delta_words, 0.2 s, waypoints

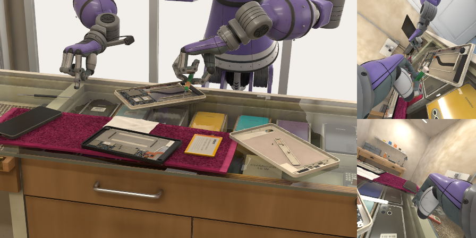R -251 503 1394, -14 82 -55, -46 -55 -70, 0, tips 21 44 80, 18 46 124, 6 43 74, -10 40 66. L 32 477 1339, -28 94 -21, 96 25 -14, 2, tips 18 -34 107, 19 -57 108, 6 -44 65, -10 -42 58. Camera 538, 1 39 92, 100 -2 0

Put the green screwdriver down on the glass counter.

R right 0t500500501i500501501m500500500r500500500 L right 21 down 11 near 18 tipnear 7 cw 5 tipright 3 close 2t500496498i500504498m500500499r500500500
